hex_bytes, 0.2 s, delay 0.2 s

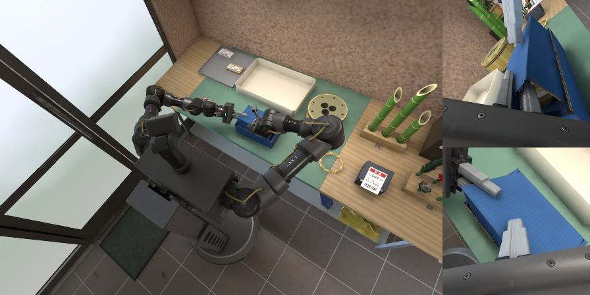R 6 1063 687, -12 74 66, 87 -23 43, 0. L -55 1092 741, 95 14 -28, -26 83 -49, 12. Base. Camera 1217, -15 88 45, 99 17 0

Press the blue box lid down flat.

800800800800800800FFF7FF80D7E47FE8067DDB9E800800800
